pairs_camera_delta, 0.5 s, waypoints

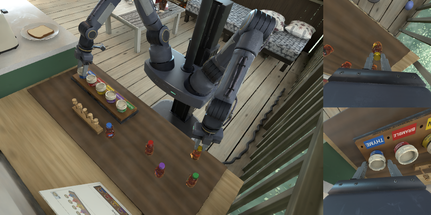R -432 -204 1038, -38 72 59, 55 68 -48, 61. L 162 167 807, -14 72 68, 97 22 -3, 21. Base. Camera 1577, 13 -64 -75

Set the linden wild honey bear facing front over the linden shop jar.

R: position x=-11 y=-53 z=-45 rotation rx=+1.0 ry=+5.0 rz=+1.5 grip=-11 | L: position x=-12 y=-30 z=-18 rotation rx=-0.1 ry=-0.1 rz=+0.1 grip=-6 | base forward=+0 left=+0 turn_left=+0.0
